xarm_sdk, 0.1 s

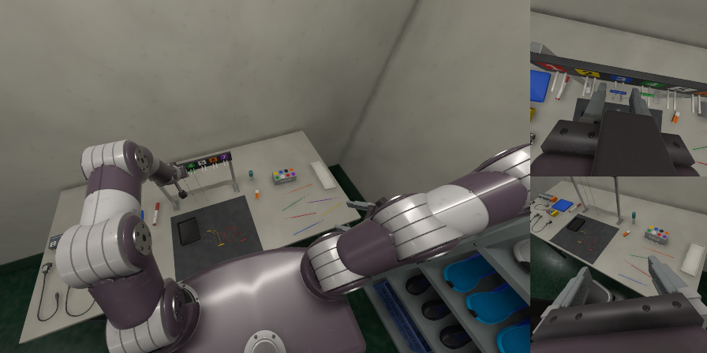R 217 -359 1187, 62 52 -59, 67 -74 6, 94. L 600 225 1122, 62 6 -78, 9 -100 0, 41. Camera 13 -19 1830, 56 -14 -82, -24 -97 0
right.set_servo_cartesian([216.7, -358.6, 1186.9, 174.0, -53.6, 47.1])
right.set_gripper_position(850)
left.set_servo_cartesian([600.5, 225.2, 1121.6, -179.7, -38.8, 5.1])
left.set_gripper_position(370)

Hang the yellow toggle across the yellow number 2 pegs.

right.set_servo_cartesian([216.3, -358.7, 1187.0, 173.9, -53.6, 47.1])
left.set_servo_cartesian([573.4, 222.1, 1124.8, -179.7, -38.8, 5.1])
